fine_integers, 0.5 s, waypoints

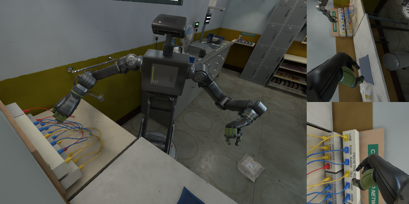R 490 -440 258, 12 -62 -78, 98 18 1, 13, tips 15 27 124, 15 67 126, 7 43 74, -10 40 66, -21 39 59. L 380 420 207, 68 7 -73, -9 100 1, 12, tips 16 -28 125, 15 -66 126, 6 -44 74, -10 -41 66, -21 -39 59. Base. Camera 904 42 763, -80 -9 -59, -17 98 9
49026,-43979,25847,16373,19567,-5716,1288,1508,2702,12433,1530,6675,12563,667,4304,7410,-1015,4031,6608,-2127,3919,5940,38033,41972,20692,-1041,23834,513,1240,1555,-2756,12467,1483,-6632,12578,644,-4361,7397,-962,-4057,6560,-2100,-3909,5935,0,0,0

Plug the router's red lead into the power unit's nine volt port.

46507,-46647,25838,17361,18877,-6068,1315,1452,2660,12405,1490,6734,12473,663,4312,7428,-1020,4043,6613,-2093,3909,5937,38037,41974,20687,-1042,23836,515,1232,1598,-2773,12444,1464,-6599,12573,637,-4375,7388,-967,-4052,6516,-2160,-3912,5868,-1518,-1706,876
